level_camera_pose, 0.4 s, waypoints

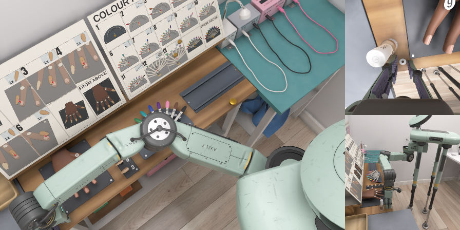R -333 1030 103, 0 100 0, 89 0 46, 25. Base. Camera 1048, 1 91 41, 100 -1 0
R417757276500600500589500546025 B500500500

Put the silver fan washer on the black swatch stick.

R417757276500600500589500547011
